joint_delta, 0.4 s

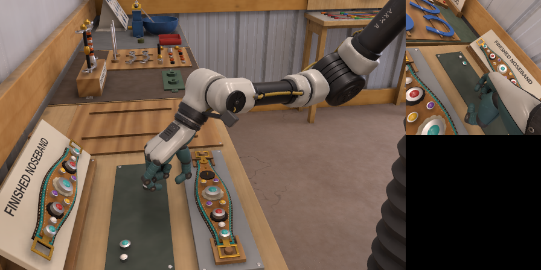R joints 5 30 94 32 -60 -2, 479 -393 39, 3 1 -100, 100 6 3, 18, tips 17 24 106, 17 70 107, 7 43 74, -10 40 66, -22 39 60. Torso joints 435. Base. Camera 749 207 498, -45 -77 -46, -86 51 0

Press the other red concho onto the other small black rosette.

R551541368516561523501t500500500i500500500m500500500r500500500l500500500 B500500500
